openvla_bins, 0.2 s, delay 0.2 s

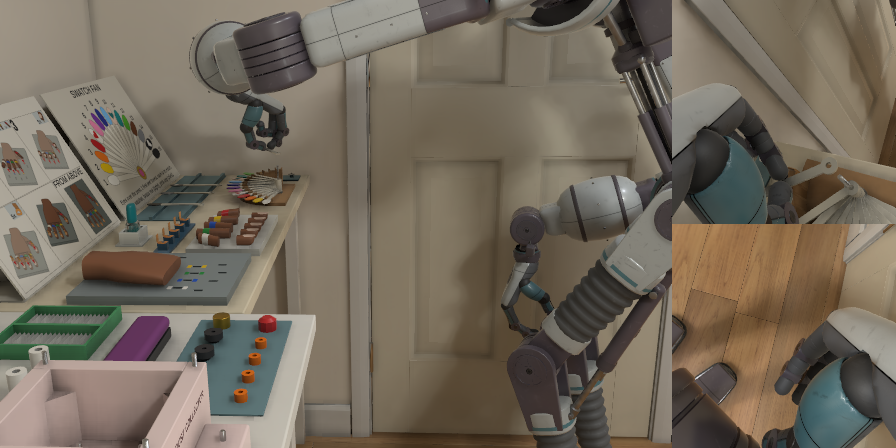R 499 250 1807, 60 80 -2, -71 54 46, 37, tips 21 29 153, 30 87 155, 6 87 154. L -165 -174 1754, 0 94 33, -73 23 -65, 0, tips 24 -45 133, 27 -69 136, 9 -54 86. Base. Camera 1204, -2 -96 -28

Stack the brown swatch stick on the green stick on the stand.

128 128 128 128 128 128 79 128 128 128 128 128 128 128 128 128 127 137 130 129 126 129 0 128 128 128 128 128 128 128 128 128 128 128 128
